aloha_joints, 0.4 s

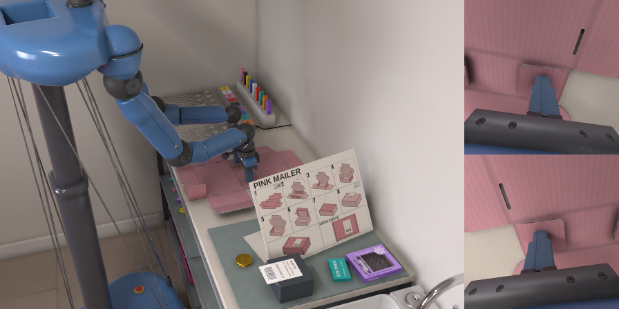R joints -16 21 67 -1 -84 24, 556 -78 21, 7 1 -100, 13 99 2, 0. L joints -16 26 60 1 -82 9, 576 69 21, 6 -3 -100, 13 99 -2, 0. Torso joints 831. Base. Camera -220 -1601 1238, 35 76 -54, 90 -43 -2
[-0.283, 0.446, 1.050, 0.010, -1.432, 0.153, 0.00, -0.285, 0.367, 1.173, -0.011, -1.471, 0.420, 0.00, 0.831, 0.000, 0.000, 0.000]

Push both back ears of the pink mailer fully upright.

[-0.277, 0.553, 0.851, 0.013, -1.349, 0.146, 0.00, -0.268, 0.455, 1.018, -0.009, -1.412, 0.405, 0.00, 0.830, 0.000, 0.000, 0.000]
